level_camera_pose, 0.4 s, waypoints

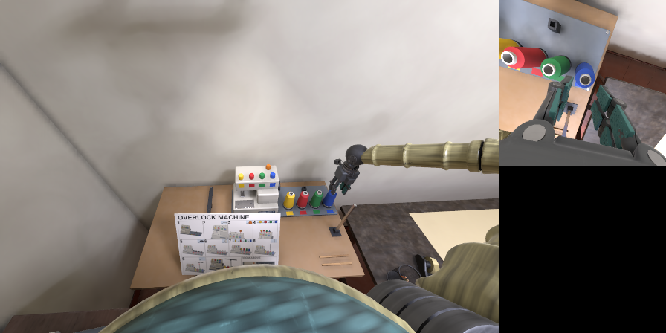R 441 746 567, 0 100 1, 100 0 5, 44. Base. Head -13 46. Camera 921, 0 72 70, 100 0 0
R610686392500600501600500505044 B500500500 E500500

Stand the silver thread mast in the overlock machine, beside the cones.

R610657364500600500600500505034 B500500501
